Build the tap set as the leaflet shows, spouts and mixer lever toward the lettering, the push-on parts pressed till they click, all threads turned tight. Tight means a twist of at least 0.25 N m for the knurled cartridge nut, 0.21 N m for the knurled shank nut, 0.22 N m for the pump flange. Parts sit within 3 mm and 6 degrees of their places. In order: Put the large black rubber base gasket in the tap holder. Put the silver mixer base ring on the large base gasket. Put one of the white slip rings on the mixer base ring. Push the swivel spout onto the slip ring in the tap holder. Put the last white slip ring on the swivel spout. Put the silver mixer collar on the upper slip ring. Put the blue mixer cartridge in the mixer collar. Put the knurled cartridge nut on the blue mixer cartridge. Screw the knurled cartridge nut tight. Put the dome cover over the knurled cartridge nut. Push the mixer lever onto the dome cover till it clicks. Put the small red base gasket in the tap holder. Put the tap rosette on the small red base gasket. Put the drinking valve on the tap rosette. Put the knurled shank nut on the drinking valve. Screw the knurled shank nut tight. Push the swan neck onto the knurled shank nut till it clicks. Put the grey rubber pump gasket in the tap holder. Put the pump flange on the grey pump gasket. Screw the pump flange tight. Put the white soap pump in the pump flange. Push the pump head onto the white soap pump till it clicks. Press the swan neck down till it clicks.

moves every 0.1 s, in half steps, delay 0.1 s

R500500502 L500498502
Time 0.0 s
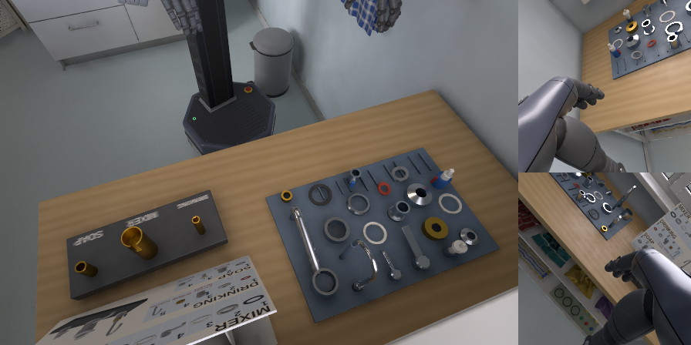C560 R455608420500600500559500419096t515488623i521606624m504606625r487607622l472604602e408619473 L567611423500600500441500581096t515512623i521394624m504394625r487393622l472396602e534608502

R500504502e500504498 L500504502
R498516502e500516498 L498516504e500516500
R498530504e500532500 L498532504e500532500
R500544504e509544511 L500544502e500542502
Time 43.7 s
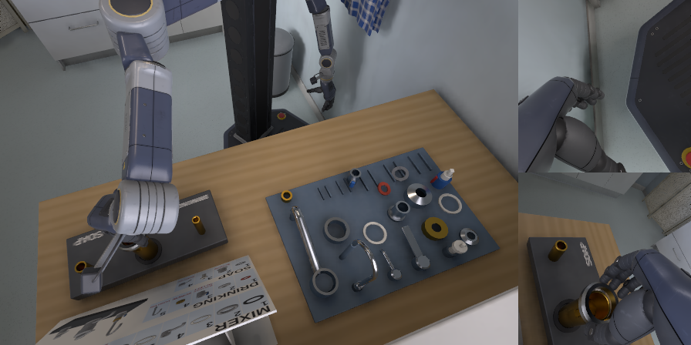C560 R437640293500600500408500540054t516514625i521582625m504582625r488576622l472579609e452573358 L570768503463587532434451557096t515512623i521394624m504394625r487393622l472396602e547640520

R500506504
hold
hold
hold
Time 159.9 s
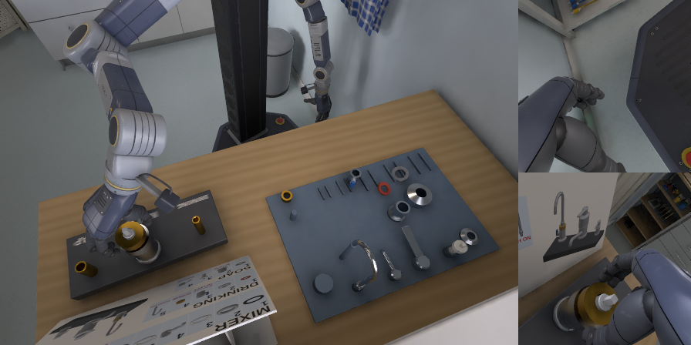C560 R437640293500600501440501420061t515508625i524584626m506584626r490540561l478540555e414601382 L563768485472587540450451572096t515512623i521394624m504394625r487393622l472396602e545641508

R500498502498408498500r500500502e461496560
R500498502498408498500r500500502l501500504
R498496502500412500500r500500502l500500502
R500496502500416498500r500500502
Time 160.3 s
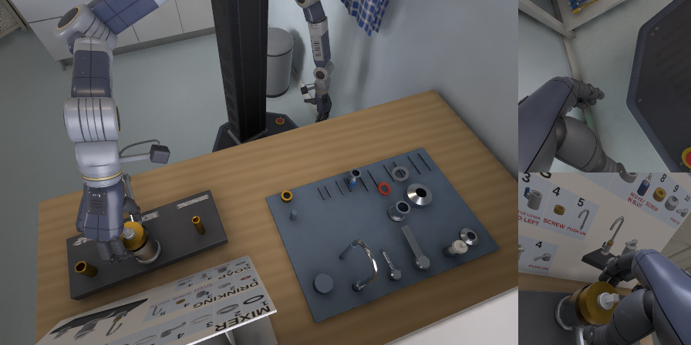C560 R437640294499600501505501400059t515510625i523584626m506583625r490541564l479539559e408600392 L563768485472587540450451572096t515512623i521394624m504394625r487393622l472396602e545641508

R500498500500416498500r500500502
R500498500498416498500r500500502
R500498502498416498500
R500498502500410500500e525476441
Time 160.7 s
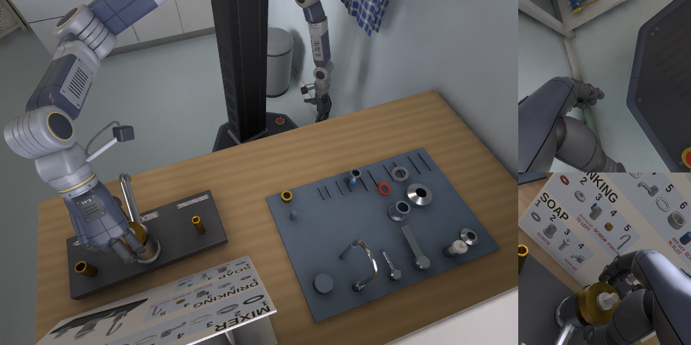C560 R437640293500600500564500423059t515510625i523584626m506583625r490540566l479539560e410599387 L563768485472587540450451572096t515512623i521394624m504394625r487393622l472396602e545641508

R500496502500406500500
R502496500500410500500
R502498502500422500500
R500498502498452500500
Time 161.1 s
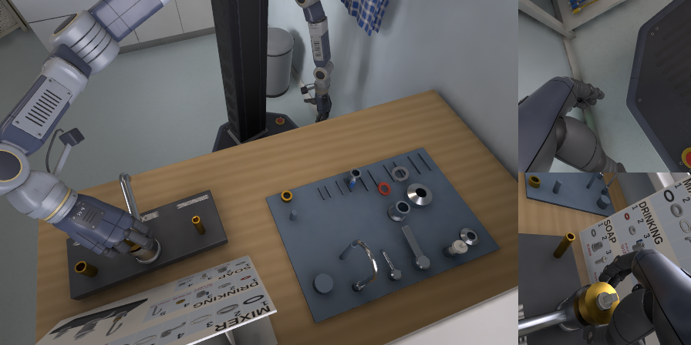C560 R437640293500600500598500480059t515510625i523584626m506583625r490540566l479539560e420591370 L563768485472587540450451572096t515512623i521394624m504394625r487393622l472396602e545641508

R500498504
hold
hold
hold
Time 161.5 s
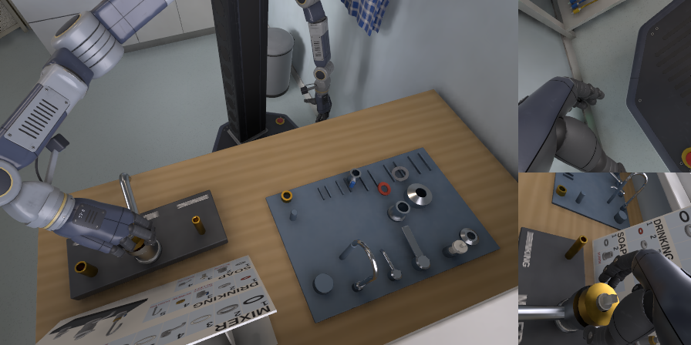C560 R437640293500600500599500487059t515510625i523584626m506583625r490540566l479539560e421590368 L563768485472587540450451572096t515512623i521394624m504394625r487393622l472396602e545641508

hold
hold
R500498502
hold
R500498502
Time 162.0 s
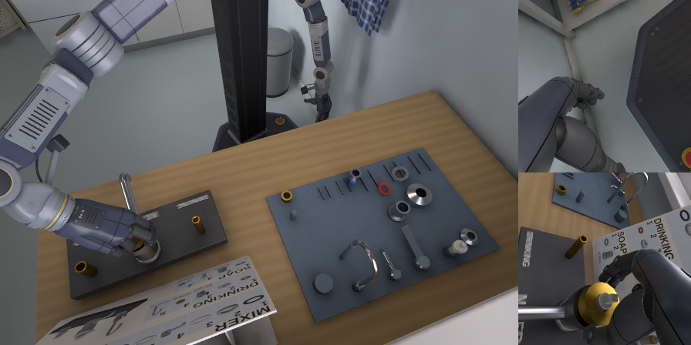C560 R437640293500600500599500487059t515510625i523584626m506583625r490540566l479539560e421590368 L563768485472587540450451572096t515512623i521394624m504394625r487393622l472396602e545641508

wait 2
R500498504500502500500t500504500i500496500m500495501
R500498504500504500500
R500498502500514500500t500504500i500496500m500496500
R500498502500528500500t500503500e475510529
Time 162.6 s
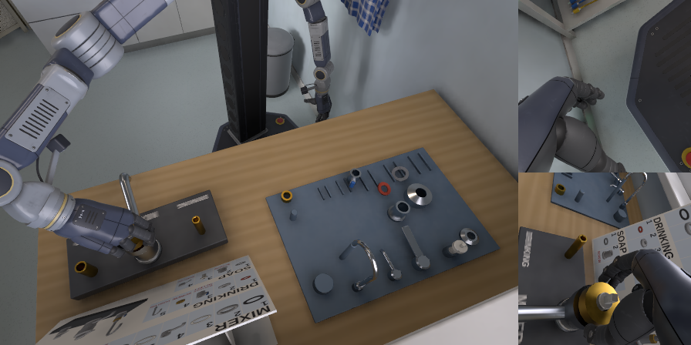C560 R437640293500600500599500484052t515513625i523580626m506579626r490540566l479539560e420591369 L563768485472587540450451572096t515512623i521394624m504394625r487393622l472396602e545641508

R500498504500556500500t500511499i500495500m500495499r500500498l500501498
R500498504500582500500t501518497i500492499m500492498r500500497l501500497
R500496504498592500500t502518497m500491498r500500497l501500497e455532581
R502496504498592500500t502513499r500500497l501501497
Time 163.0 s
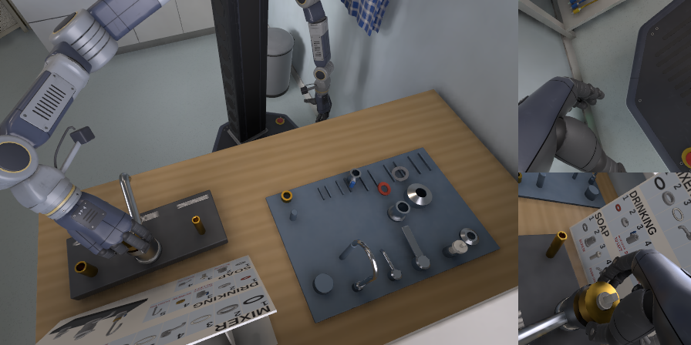C560 R436640293499600501580501439047t514516624i524578626m506578625r490540564l479539557e411597384 L563768485472587540450451572096t515512623i521394624m504394625r487393622l472396602e545641508

R502496504500588498500t502508499i499495499m500494499r500500497l501500498e481520550
R502496502500586498500t502506499i499496499m500495499r500500497l500500498
R502496502500584500500t503504500i499497500m500496500r500500497l500500498
R502496504500584500500t503504500i499498500m500497500r500501498
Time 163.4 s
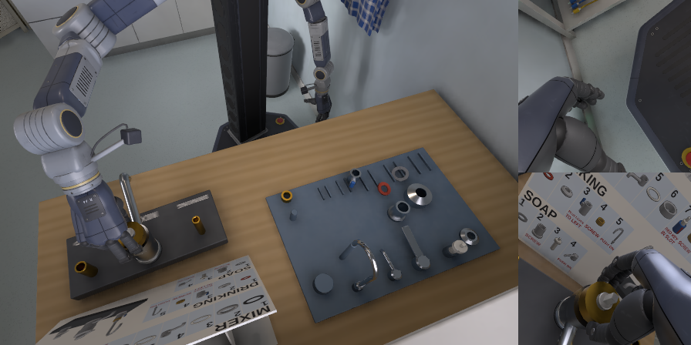C560 R437640293500600501517500401049t514515624i524578625m506578625r490540560l479540554e408600392 L563768485472587540450451572096t515512623i521394624m504394625r487393622l472396602e545641508

R502496504500586502500t503503500r500501500l500501500
R502496502500590502500t502502500i500498500m500497499r500501502l500500502
R502496502500594502500t501502500r499500503l500500503e531500445
R502498502500598502500t501502500r500500503
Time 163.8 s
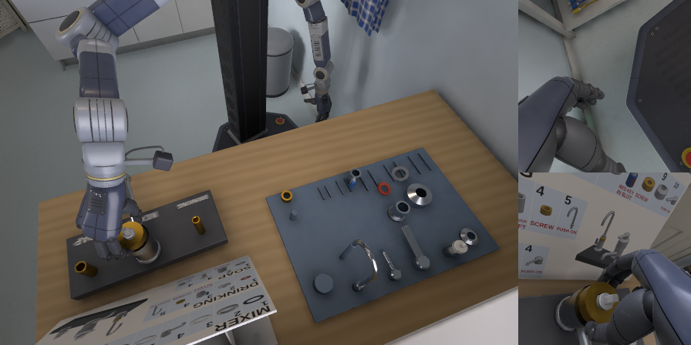C560 R437640293501600500459500409049t515515625i524579626m506579626r490541560l479540555e412601385 L563768485472587540450451572096t515512623i521394624m504394625r487393622l472396602e545641508

R500498502502598502500l500500502e551494427
R500498502502598502500
R500496502502598502500t501503500e567488427
R500496504502596502500t501504499m500496499
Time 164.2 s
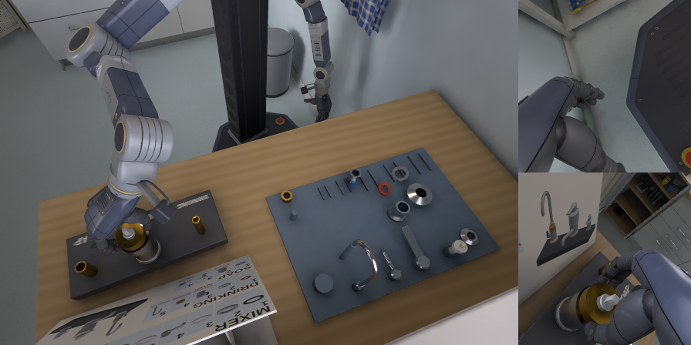C560 R437640293501600500405501469050t515514625i524578626m506579625r490541563l478540557e424600370 L563768485472587540450451572096t515512623i521394624m504394625r487393622l472396602e545641508

R503498506502582502500l501500499
R503496506502544502500
Rt501504500r499500499
R502496504502502500500
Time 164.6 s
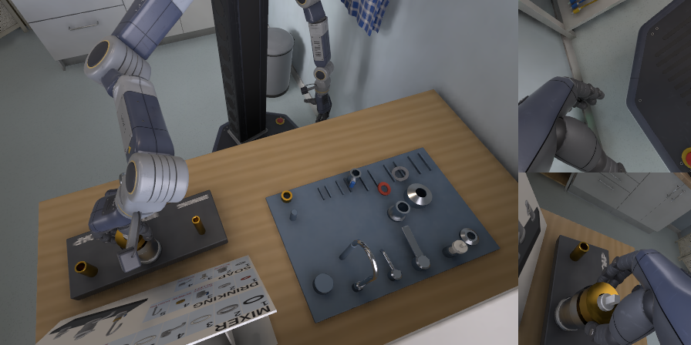C560 R437640293500600500400500505049t516514624i524578626m507579625r490541563l479540556e433599363 L563768485472587540450451572096t515512623i521394624m504394625r487393622l472396602e545641508

hold
hold
Rt500502500m500498500
R500496504500496500500t500501500i500499500m500499500
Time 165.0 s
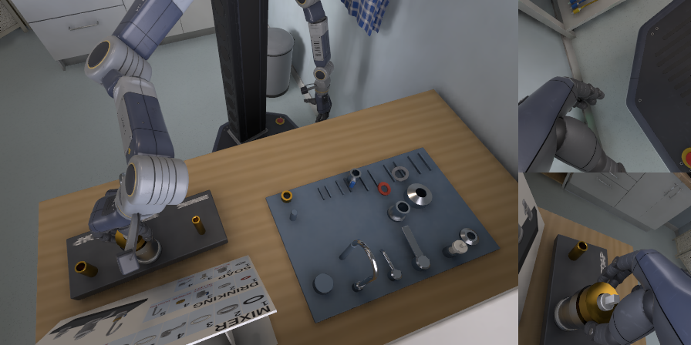C560 R437640293500600501400500506049t516515624i524579626m507579626r490541562l479540556e433599362 L563768485472587540450451572096t515512623i521394624m504394625r487393622l472396602e545641508

R500496504500486500500t500499500i500501500m500501500
R500498504500472500500t500497500i500503500m500502500e475502516
R500498504498444500500t500496500i500504500m500504500
R500498502498418500500t500496500i500504500e437508556
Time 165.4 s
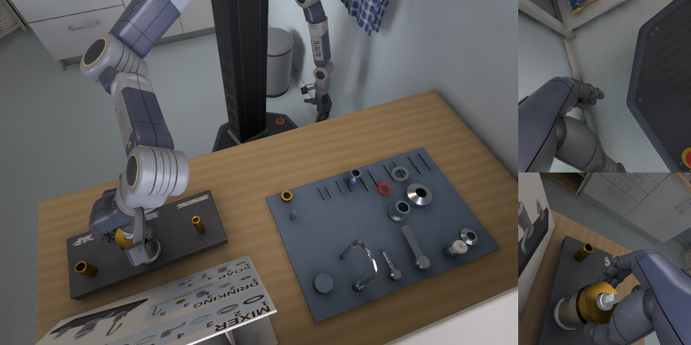C560 R437640293500600500402500481055t516512624i524582626m507582626r490541562l479540556e427600367 L563768485472587540450451572096t515512623i521394624m504394625r487393622l472396602e545641508

R500498502500406500500r500500501l500500501
R500498504502404500500r500500502l500500502e438506570
R500498504500404498500t499500500
R500498502500406498500r500500502e452500569
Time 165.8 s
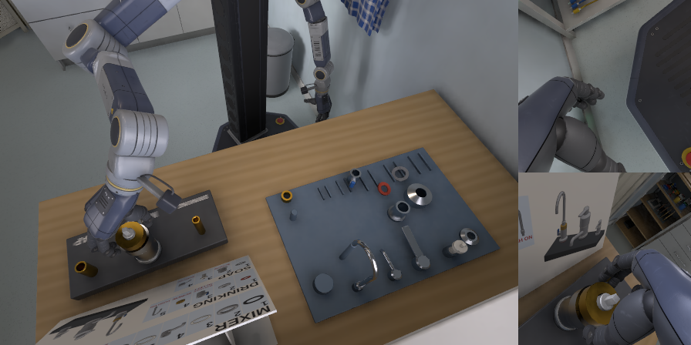C560 R437640293500600501440501420059t516510624i524584626m506583626r490541564l479540558e414601382 L563768485472587540450451572096t515512623i521394624m504394625r487393622l472396602e544641508

R500498502500408498500l500500501
R500496502498408498500
R498496502498412498500r500499501l500499501e481492530
R498498502500416498500
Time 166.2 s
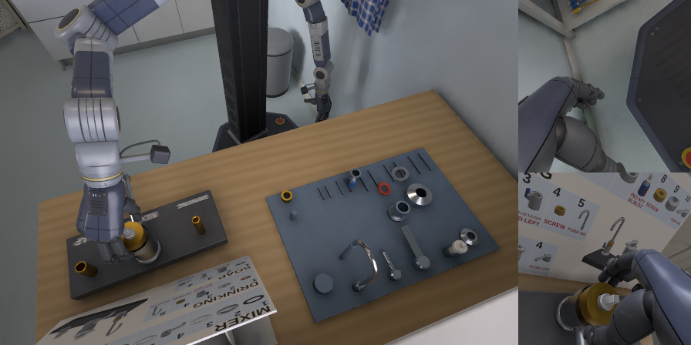C560 R437640293499600501506501400059t515510624i524584626m506583626r490541565l478540559e408600392 L563768485472587540450451572096t515512623i521394624m504394625r487393622l472396602e545641508

R500498502500416498500
R500498500498416498500
R500498500498416500500
R500498502500410500500
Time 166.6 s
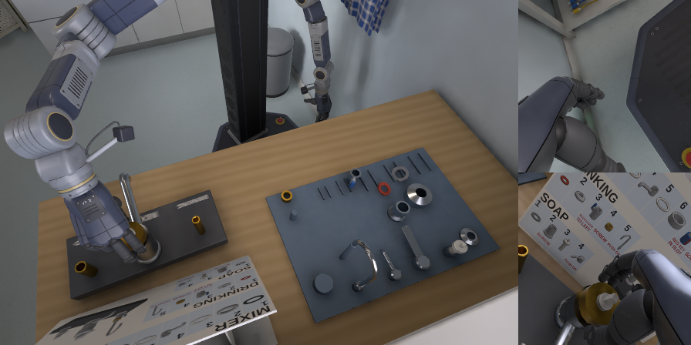C560 R437640293499600500564501423059t515510624i524584626m506583626r490540566l478539559e410599387 L563768485472587540450451572096t515512623i521394624m504394625r487393622l472396602e545641508

R500498502500408500500e535466426
R502498502500410500500
R500496502500420500500
R502496502500452500500
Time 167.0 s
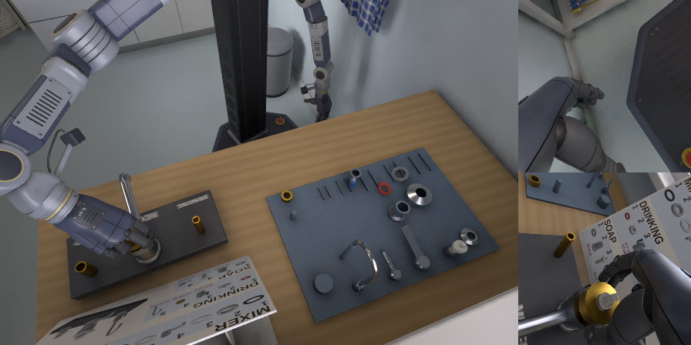C560 R437640293500600500598500480059t515510624i524584626m506583626r490540566l478539559e420591370 L563768485472587540450451572096t515512623i521394624m504394625r487393622l472396602e545641508

hold
hold
R496500504500500500500
hold
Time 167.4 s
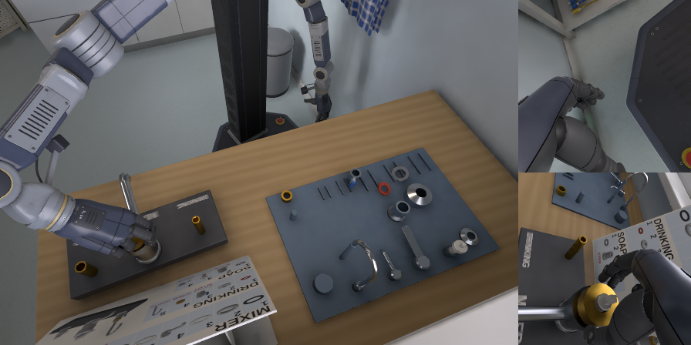C560 R437640293500600500599500487059t515510624i524584626m506583626r490540566l478539559e422589367 L563768485472587540450451572096t515512623i521394624m504394625r487393622l472396602e545641508

R502498502
hold
Rt500504500i500497500m500495500
R498498504498502500500t500505500i500496500
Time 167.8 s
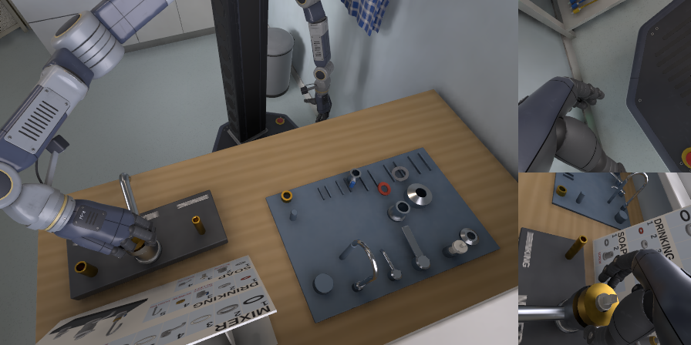C560 R437640293500600500599500487057t515511624i524584626m506582626r490540566l478539559e422589367 L563768485472587540450451572096t515512623i521394624m504394625r487393622l472396602e545641508

R500498504498506500500t500505500
R500498502500514500500t500502500i499500500
R500498502500528500500t501509499i499497499m500496498r500500499l501500499
R500498504500556500500t502516498i499493499m500492498r500500497l501501497e457530558
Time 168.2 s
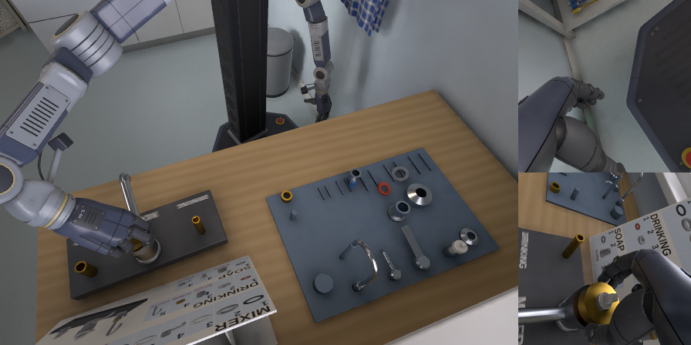C560 R437640293500600500597500475051t514514624i523580626m507579625r490540566l478539559e419592371 L563768485472587540450451572096t515512623i521394624m504394625r487393622l472396602e545641508

R500498504500582500500t502518497i500493499m500492498
R500496504498592500500i500493499m499490498r500500497l501501497e455532581
R502496504498592498500t502511499i500495500m499493499r500500497
R504498504498588498500t502508499i500496500m500494499l500500498
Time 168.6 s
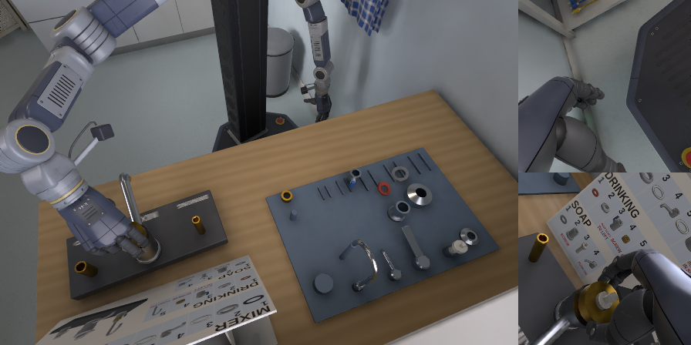C560 R436640293500600500561500421048t514516624i524579625m506578625r490540562l479540555e409599388 L563768485472587540450451572096t515512623i521394624m504394625r487393622l472396602e545641508

R504498502500586500500t502506500i500498500m500495500r500500497l500500498
R502496502500584500500t502505500m500496500l500500498
R502498502500582500500t502504500i500499500r500501499l500501499
R502498502500586500500t502503500i499500500m500497499r500502501l500500501
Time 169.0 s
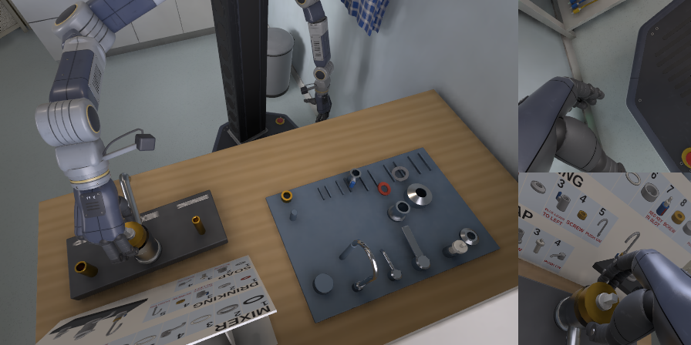C560 R437640293501600500501500400049t514515624i524579625m506579626r490540559l478540553e408600392 L563768485472587540450451572096t515512623i521394624m504394625r487393622l472396602e545641508

R502498502500592502500t502502500r500501502l500500502
R502498502500594502500r500500503l501499503
R500498502500596502500t501503500i500499500m500495499e542500436
R498500502500598502500t501505500i500498500m500494499l501500501
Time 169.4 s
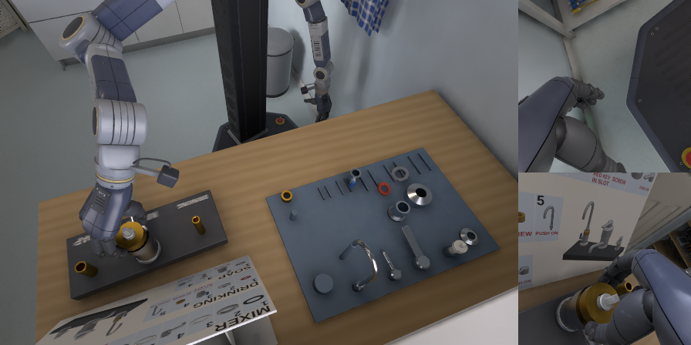C560 R437640293501600499429500430050t515515624i523579626m507579626r490541562l479540556e414601382 L563768485472587540450451572096t515512623i521394624m504394625r487393622l472396602e545641508

R500498502500598502500t500506500m500493499r500501498l500501499e559492424
R500498504502598502500m500494499l500501498
R500498504502596502500t500505499m499495499
R500498504502582502500t500504499m499496499
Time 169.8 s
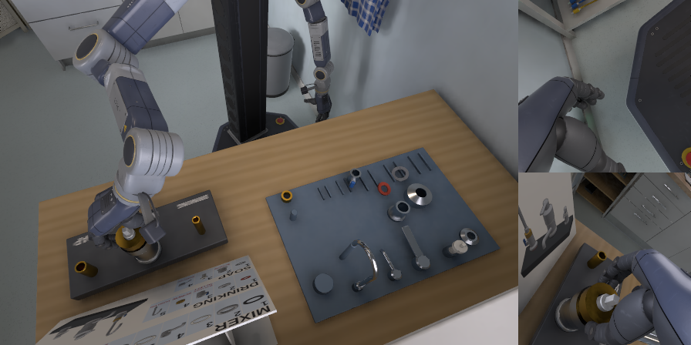C560 R437640293500600499401500487049t515515625i523579626m507579626r490542560l479541555e428600366 L563768485472587540450451572096t515512623i521394624m504394625r487393622l472396602e545641508

R503498506502544502500t500503499i500500499e535486469
Rr500499501l500499501
Rt500503500i500499500m500495499
Rt500505500i500498500m500494499
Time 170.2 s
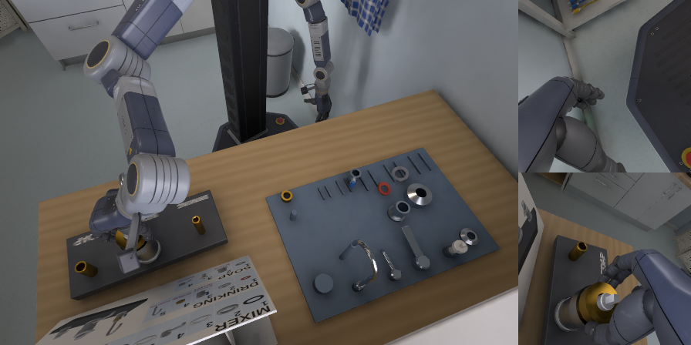C560 R437640293500600499400500506049t516515624i524579625m506579626r490541561l478540555e433599363 L563768485472587540450451572096t515512623i521394624m504394625r487393622l472396602e545641508

Rt499503500m500496499
R500498502500498500500t499500500i500500499m500499500
R500498502500492500500t499498500i500502500m500502500l500501499
R500498504500482500500t499497500i500503500m500503500
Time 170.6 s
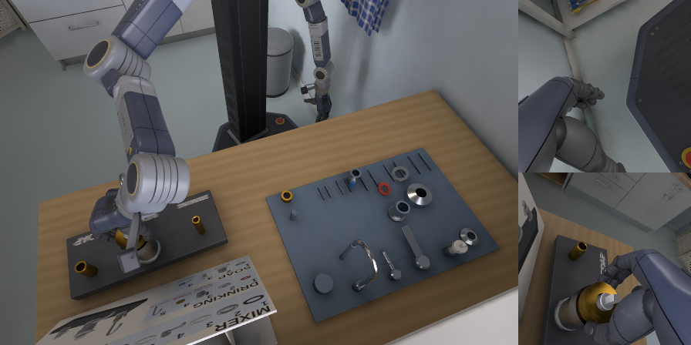C560 R437640293500600500400500504051t516514624i524580625m506580626r490541561l478540555e432599363 L563768485472587540450451572096t515512623i521394624m504394625r487393622l472396602e545641508

R500498502500464500500t500496500i500504500m500504500
R500498502500436500500i500502500m500504500
R500498502500414500500i500501500m500502500r500500502l501499502e435508560
R500498504500406498500t500499500l501498503
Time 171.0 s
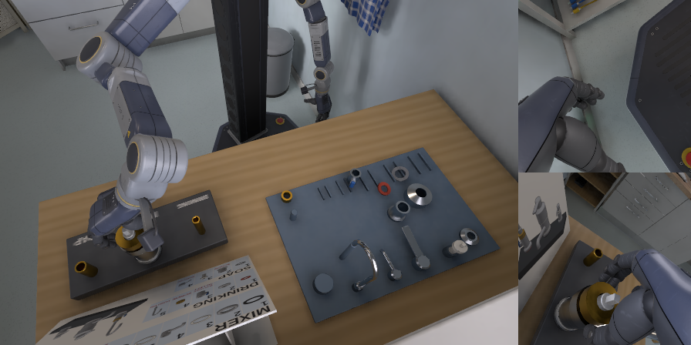C560 R437640293500600500409500459058t515510624i524583625m506584626r490541562l478540555e423601372 L563768485472587540450451572096t515512623i521394624m504394625r487393622l472396602e545641508

R500496504500404498500r500500502l500499504e439504572
R500496502498404500500r500500502l500500502
R500496502498406500500i500501501r500500502l500500502e456498564
R500498502500406498500r500500502
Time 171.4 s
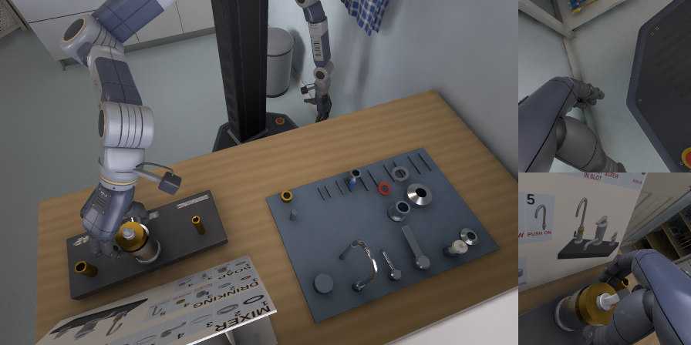C560 R437640293499600500460500408059t515510624i524584625m506584626r490540564l478539559e411601387 L563768485472587540450451572096t515512623i521394624m504394625r487393622l472396602e545641508

R500498502500408498500
R498496502498414498500
R498496500498418498500
R500496500500418498500e501488488
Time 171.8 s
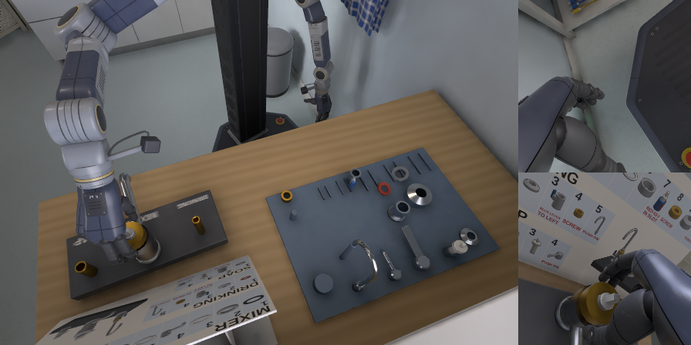C560 R437640293500600500526500403059t515510624i524584626m506584626r490541566l479539559e408600392 L563768485472587540450451572096t515512623i521394624m504394625r487393622l472396602e545641508

R500498502500416500500
R500498500498412500500
R500498502500408500500
R502498502500408500500
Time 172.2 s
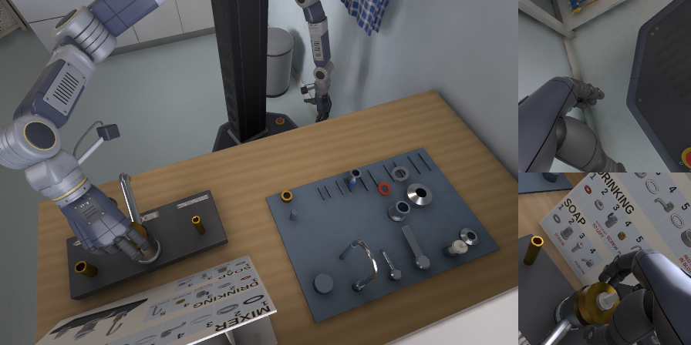C560 R437640293500600501580501440059t515510624i524584626m506584626r490541566l479539559e412597382 L563768485472587540450451572096t515512623i521394624m504394625r487393622l472396602e545641508

R502498502500412500500
R502498502500430500500
R500496502498464500500
hold
